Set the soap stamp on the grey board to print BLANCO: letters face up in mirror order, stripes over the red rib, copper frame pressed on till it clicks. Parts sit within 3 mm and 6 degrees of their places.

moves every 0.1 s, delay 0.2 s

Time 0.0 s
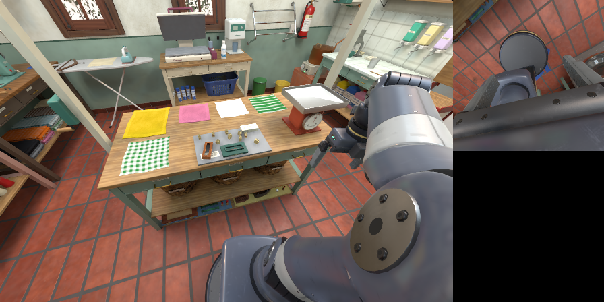C547 R580596322500600499600500497110e534527252

hold
B504502500
B514507500
B527514500
B539521500
B547526500
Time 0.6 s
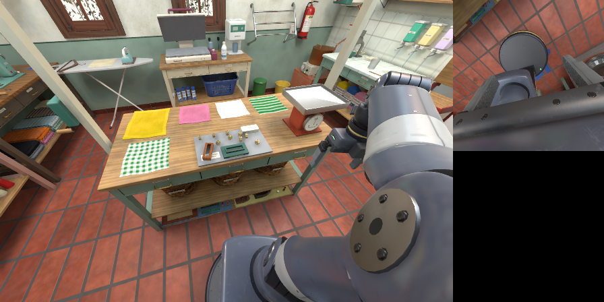C547 R579596322499600500600501497110e533527253

B550527500
B549526499
B544523499
B535518500
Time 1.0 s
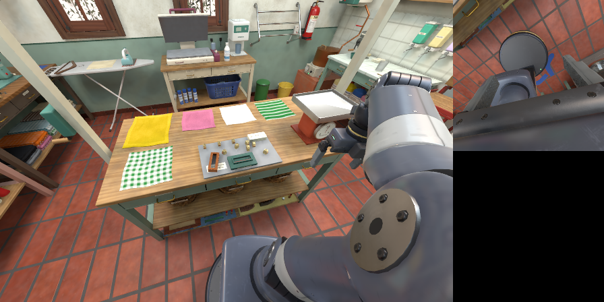C547 R580596322500600499600500497110e534527252

B524512500
B510506500
hold
hold
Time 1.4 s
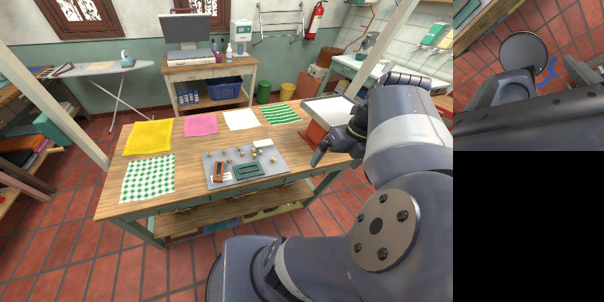C548 R580596321500600499600500497110e534527251

hold
hold
hold
hold
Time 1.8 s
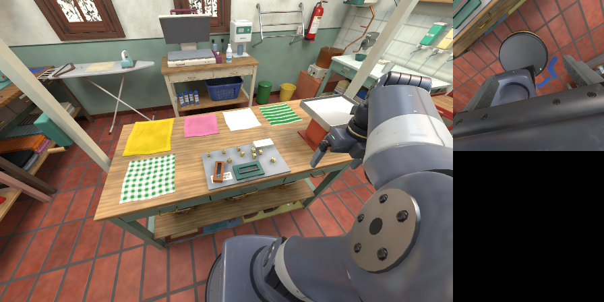C547 R580596322499600499600500497110e534527252

R494504507500499500460
R486509516500499500460
R478515525500498500460
R473519532500496500460
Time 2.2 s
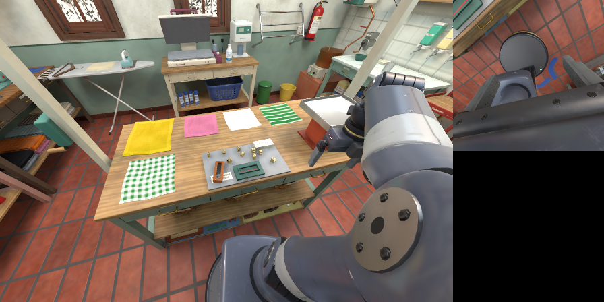C547 R577598325500600499600500497098e535527253

R468521537500495500460
R467521538501495501460
R466522539501495501463
R467522539501494500500
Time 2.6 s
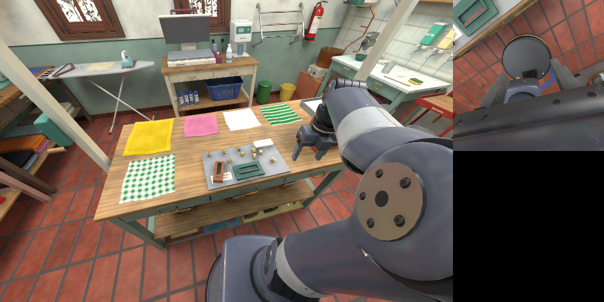C547 R563607340500600499600500504062e540527262

R467523539501493500500
R467522538500493501500
R467522538500494501500
R466522539501494501500
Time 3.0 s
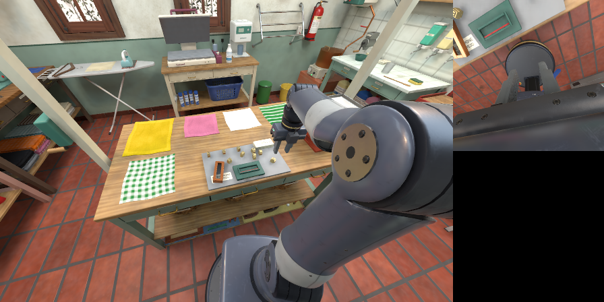C547 R548616356500600499599500514034e541529278

R466522539501494501500
R467522538501494500500
R467522538501494500500
R468522538501494501500
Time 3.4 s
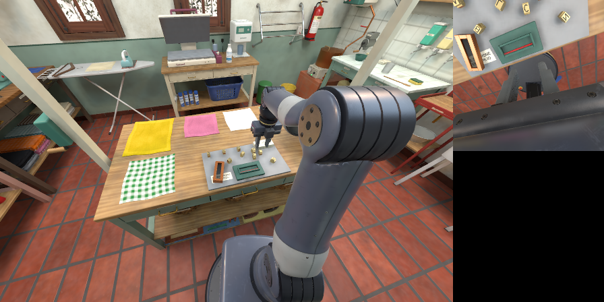C547 R533626373500600499597500522034e537534296

R469521536500495501500
R471519533500497500500
R478514525501498500500
R485510517501498501500
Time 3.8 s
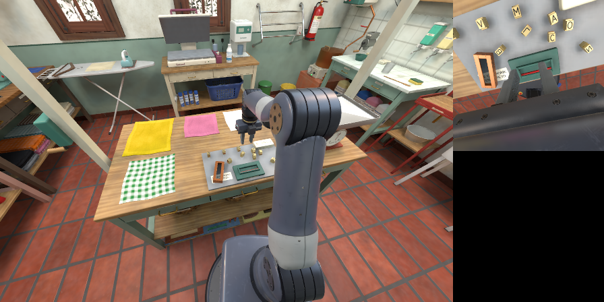C547 R519636389500600498596500529034e531544313

R494504508
hold
R501499499
hold
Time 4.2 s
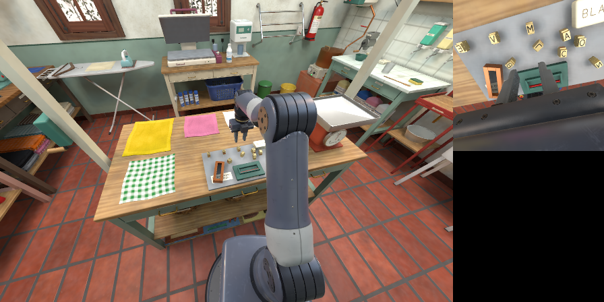C547 R515639394500600499595501531034e529548317

hold
hold
R501498498
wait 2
R501499498
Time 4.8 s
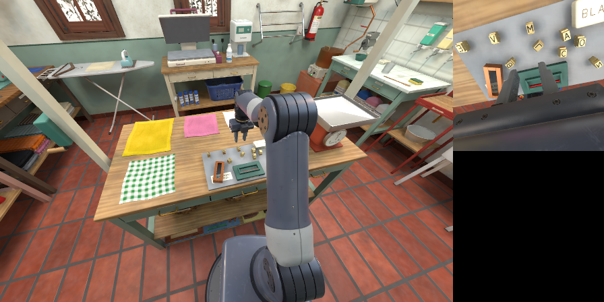C547 R515638393499600499595501531034e529547317

hold
R501499499
R498501497500499500500
R492505493500496500500
R484510488500491500500
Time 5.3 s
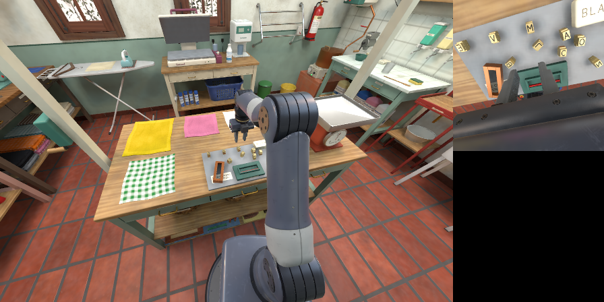C547 R515638393499600499595501531034e529547316

R478515484500485500500
R476520483500481500500
R478524484500481500500
R485524488500485500500
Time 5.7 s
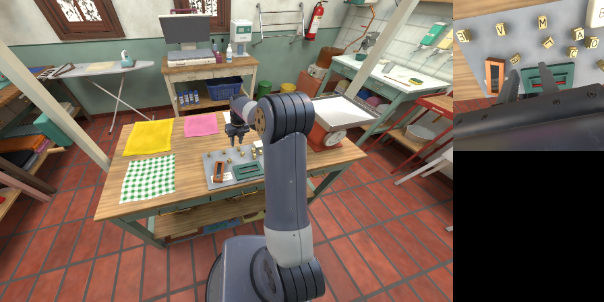C547 R507644388500600499588501547034e525547315

R492520493500491500500
R497513497500496500500
hold
hold
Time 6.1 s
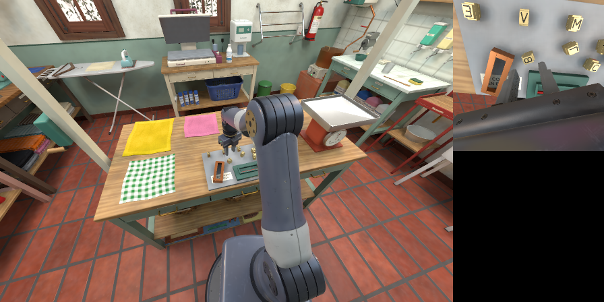C547 R502654384500600499578501563034e522549317

R501499499
hold
R501504499
R501511500501499500500
R501517500
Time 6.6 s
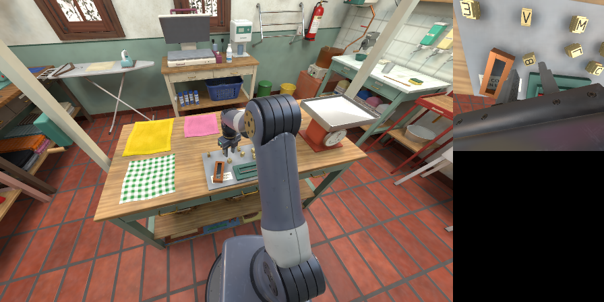C547 R501655384500600499578501563034e522549317

R501518499
R501516499
R501515499
R501511499500500500494
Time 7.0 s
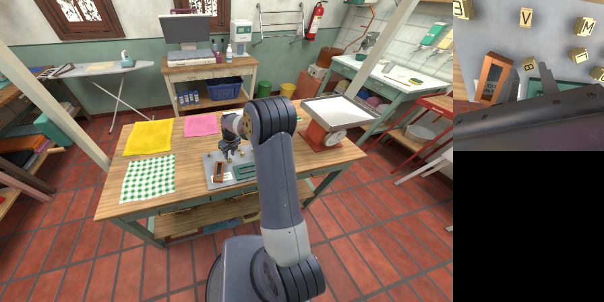C547 R502662384500600499577500564034e521552320

R501506499
hold
hold
R500499499500500501484
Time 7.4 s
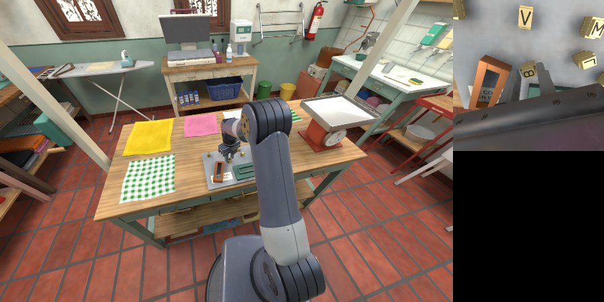C547 R502666384500600499577500564028e521554322

hold
hold
hold
R501499499500499500492
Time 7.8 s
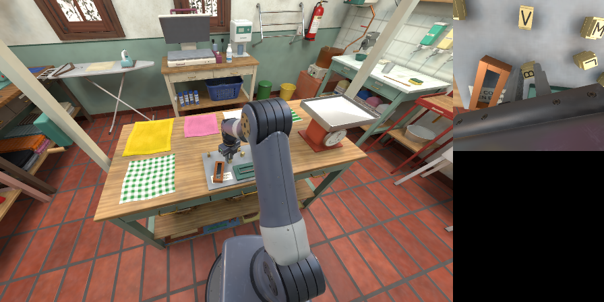C547 R501666384500600499577501564019e521554322

hold
hold
R501489499500498500500
R502479499500493500500
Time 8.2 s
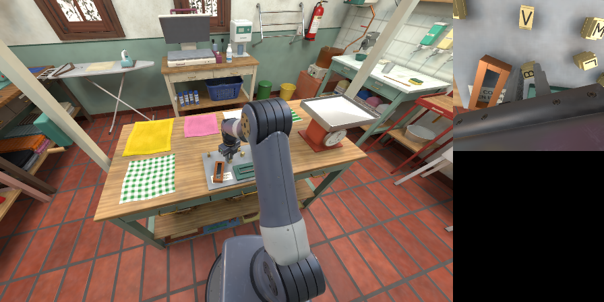C547 R502666384500600499576501565019e521554322

R509473496500484500500
R518474492500475500500
R528484488500468500500
R537494485500463499500
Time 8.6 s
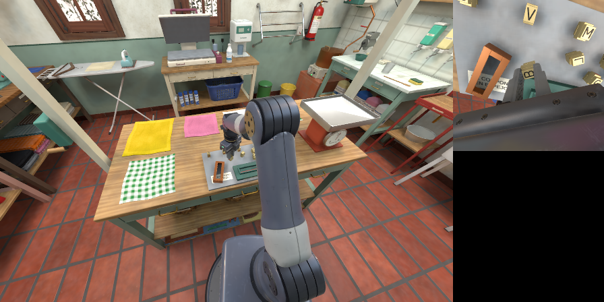C547 R505657382500600499560501580019e524548317

R541499483500461499500
R540499483500462500500
R540499483500465500500
R539500484501469499500
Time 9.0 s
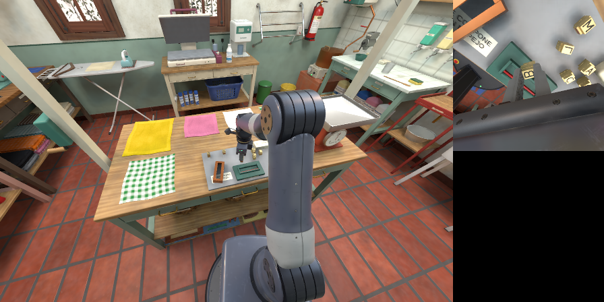C547 R522655376500600499508501600019e531543312

R531503489500479499500
R520506494500489499500
R510504497
R503500499500499500500
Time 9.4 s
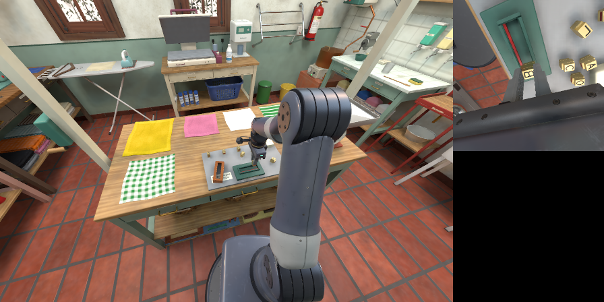C547 R535657371501600499475501597019e537541309

hold
hold
hold
hold
R503503499
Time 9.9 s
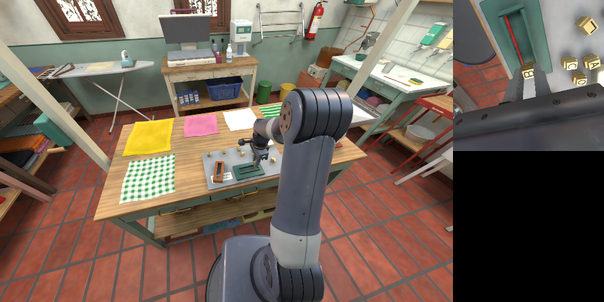C547 R535657371501600499474501597019e537541309

R504506499
R503506499
R501505499
R501504500
R500503500
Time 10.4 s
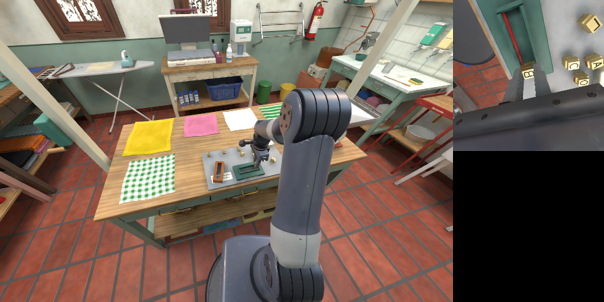C547 R537660371501600499474501597019e538542311

R500502500
R500503500
R500504500
R500503499
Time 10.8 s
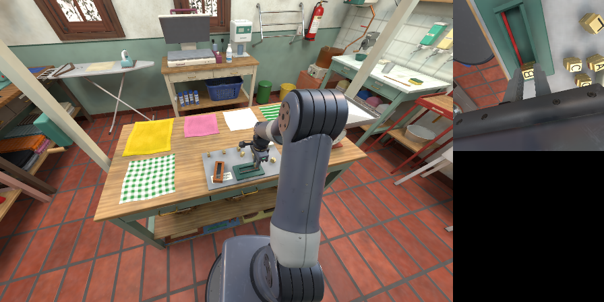C547 R537661372501600499474501597019e538543312

hold
hold
R500499499
hold
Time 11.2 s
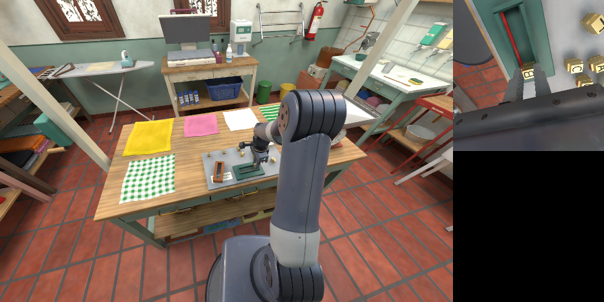C547 R536662371501600499474501597019e538543312

hold
hold
R501500500500500500510
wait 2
R500499499
R500496499500501500506
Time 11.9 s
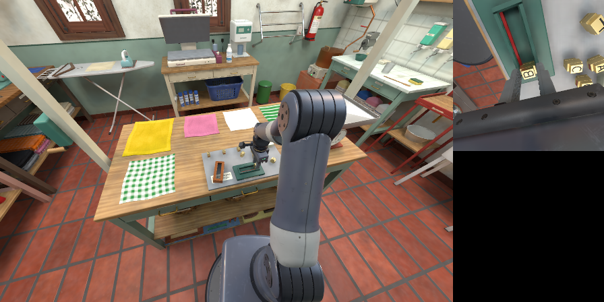C547 R537662372501600499474501597029e538543313

R500489499500502500500
R498484503501507500500
R493483513501519500500
R488487521500528501500
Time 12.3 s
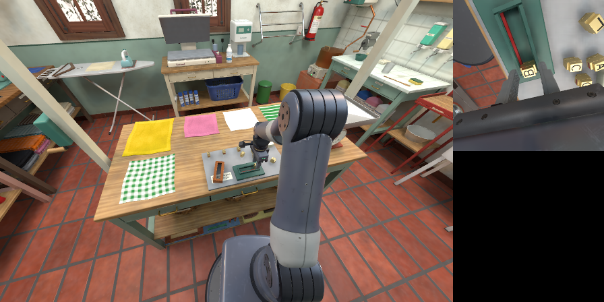C547 R536660372501600499477501597035e538542310

R485494524500533501500
R485498524500535500500
R485499524500536500500
R485500525500534501500
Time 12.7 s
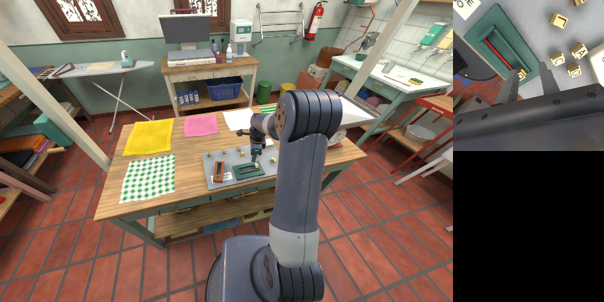C547 R531655381501600500519500598035e535546315

R484501526500532501500
R486504524500526500500
R491509515501515500500
R496511507501506500500
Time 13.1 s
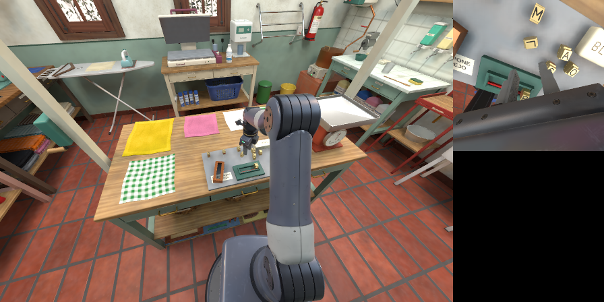C547 R524656392500600499564501577035e532552323

hold
hold
R501499499
hold
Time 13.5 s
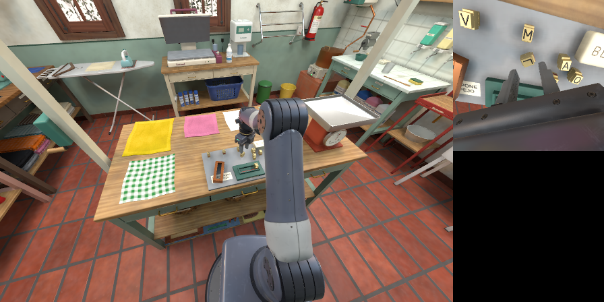C547 R522659395501600499571500571035e531555325

R501502499500499500500
R500509499500496500500
R500514500500494500500
R500515500
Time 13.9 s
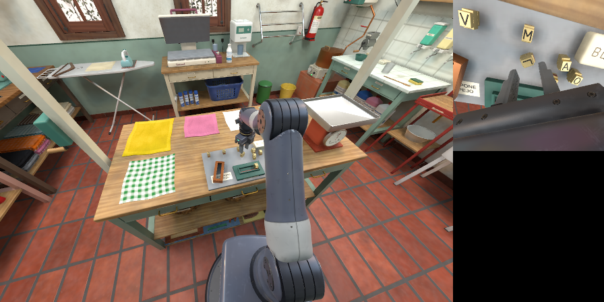C547 R522661395501600499569500573035e531556326

R501512499500499501493
R501507498
R501502499
hold
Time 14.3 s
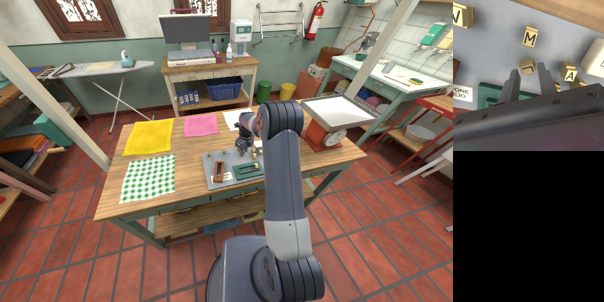C547 R522667395500600499566501575028e531558328

R500499499500500500484
hold
hold
hold
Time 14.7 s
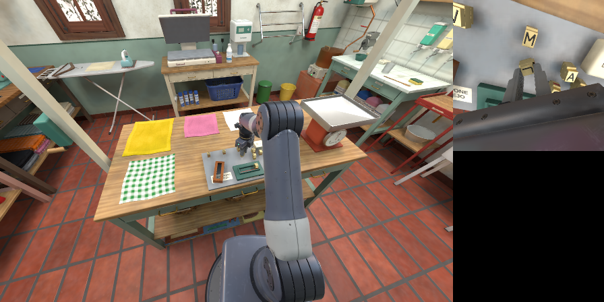C547 R522667395500600499566501575019e531558328

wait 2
R500491499501505500500
R501482499501512500500
R501477498500522500500
R501476496500532500500
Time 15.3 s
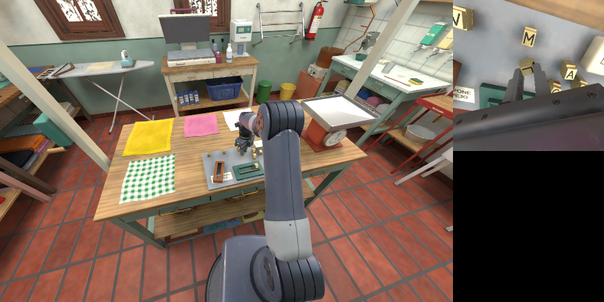C547 R522663395500600500572500569019e531556326

R503482491500536500500
R505489485500537501500
R505495482500538501500
R505498482500538500500
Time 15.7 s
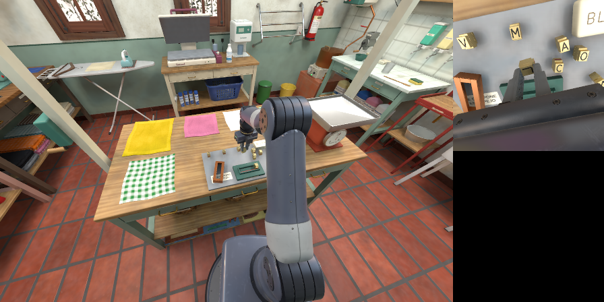C547 R523656392500600500597500524019e532551322

R505499483500537500500
R505499482500537501500
R505499482500538501500
R506499482499538500500
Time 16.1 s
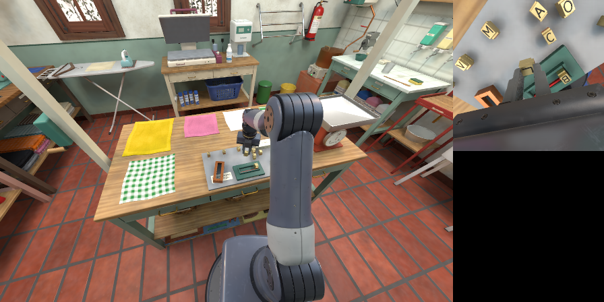C547 R525656385499600500595501468019e533547317

R506499482500537500500
R506499480500537500500
R506499478500537500500
R507500478500535500500
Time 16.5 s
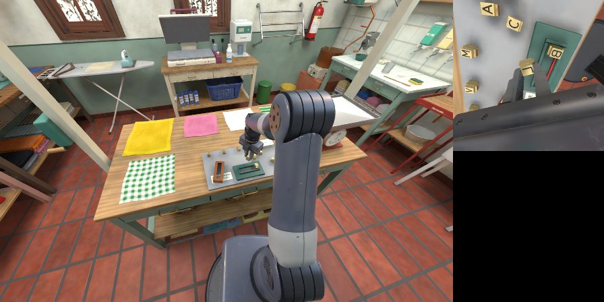C547 R527656377499600500562500422019e534543312

R508503482500526500500
R508506488500515500500
R505505495500507500500
R502501498
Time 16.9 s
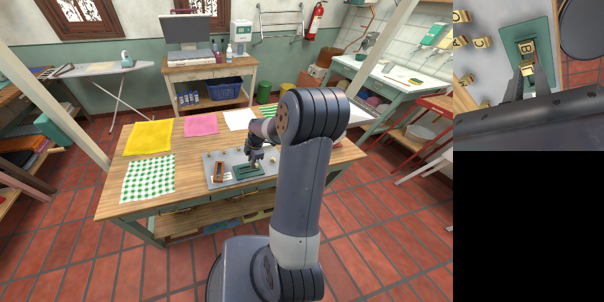C547 R530657370500600500528500404019e535541308

hold
hold
R503502501
R506504502
R505504501
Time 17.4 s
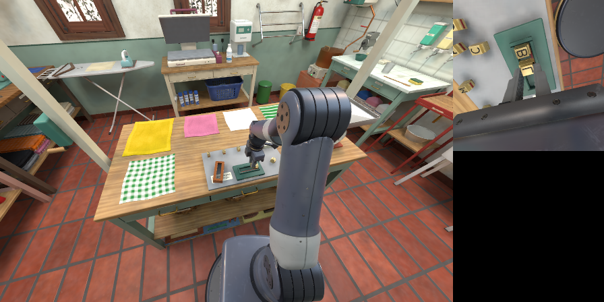C547 R531658370500600500526500403019e536541309

R502504500
R500503500
R500503500
R500503500
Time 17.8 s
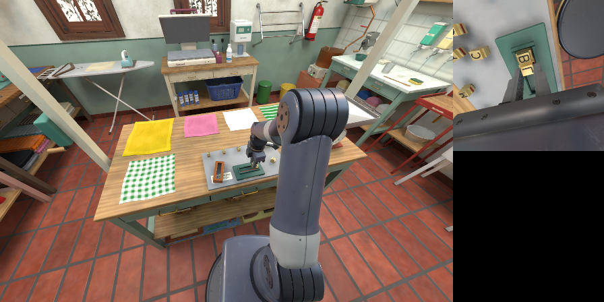C547 R532660370500600500526500403019e536542310

R500503499
R500503499
R501503499
hold
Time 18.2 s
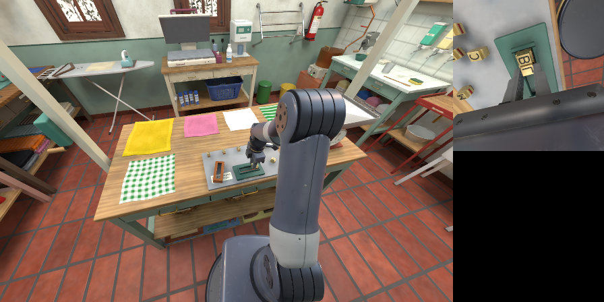C547 R532662370500600500526500403019e536543311

hold
R500499499
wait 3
R501500500500500500510
hold
R500499499
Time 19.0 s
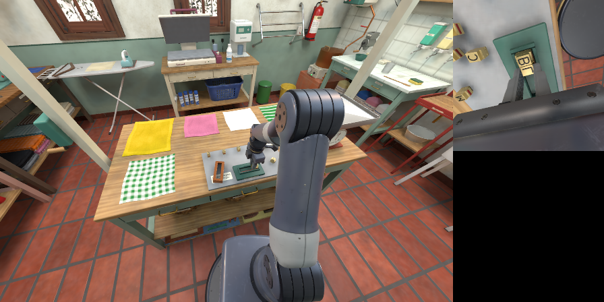C547 R532663370500600500526500403019e536543312

hold
R501495500500500501506
R501487501
R502484510501498500500
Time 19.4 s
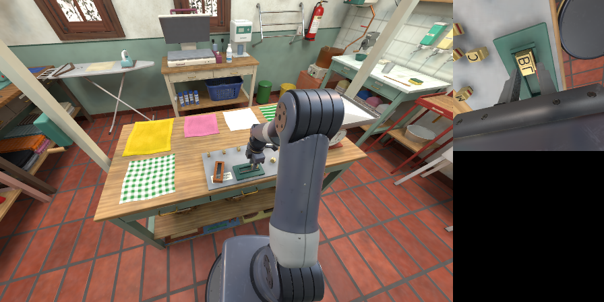C547 R532662370500600500526500403033e536543311

R504489525500495499500
R507495539500492500500
R508498546500490500500
R508499545500491500500
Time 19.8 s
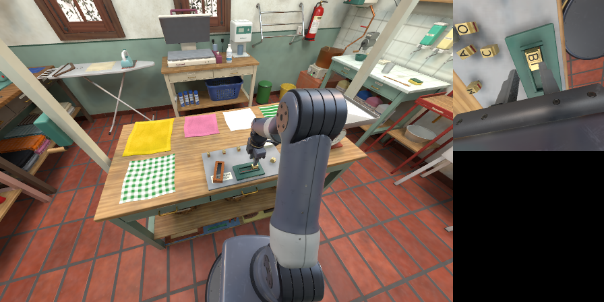C547 R533657378500600500531500405035e537545315

R507500542500492500500
R505502533501494500500
R503505522501496500500
R502505510
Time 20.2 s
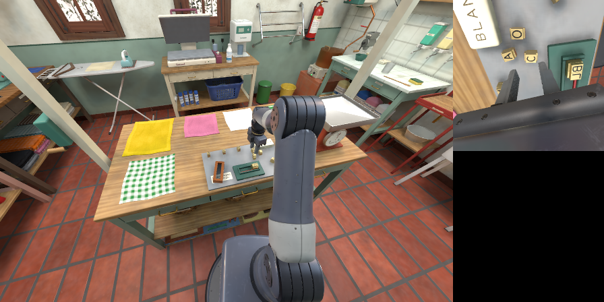C547 R536657397499600500543500410035e538555326

R501502503
R501500500
hold
hold
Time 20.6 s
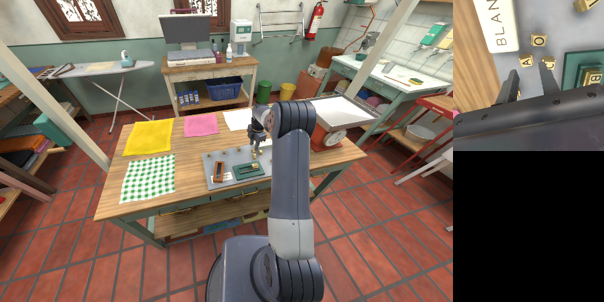C547 R536659402499600500545500411035e538558329

R500506500500502500495
R500513501500503500500
R500516501500503500500
R501513500500501500497
R501508499
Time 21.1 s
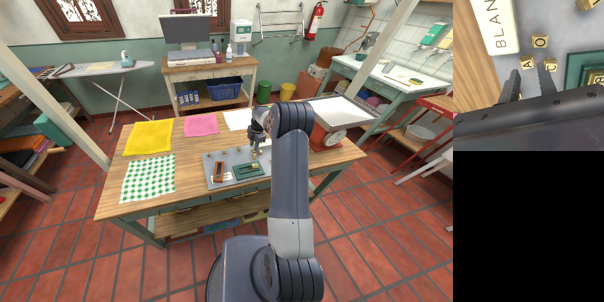C547 R536663403499600500543500410030e538561331

R501503499
hold
R500500499500500500485
hold
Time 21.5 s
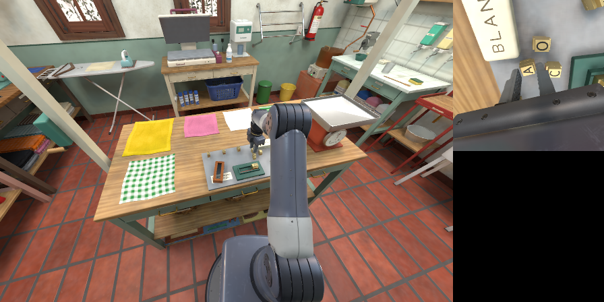C547 R537666403499600500542500409027e538562332

hold
hold
R500499499501500500492
hold
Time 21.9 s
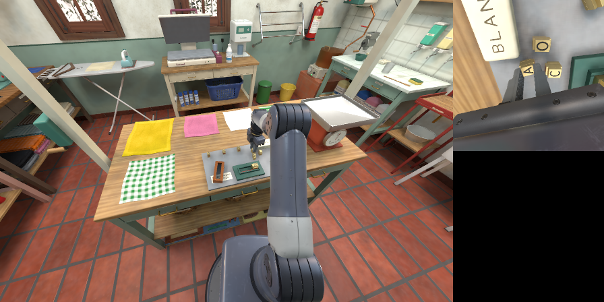C547 R536666403499600500542500409019e538562332

hold
hold
R501490499
R500480498500501500500
R499470495500503500500
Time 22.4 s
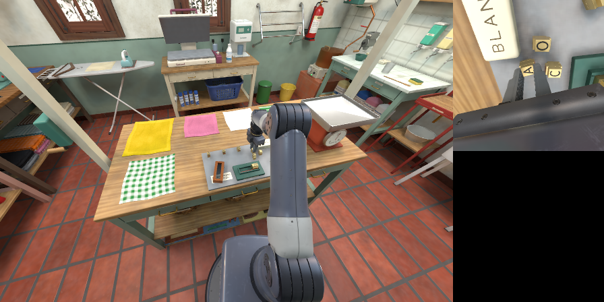C547 R536665403500600500542501409019e538561331

R497468488500504500500
R493478473500505500500
R488489459500506500500
R486496452500506501500
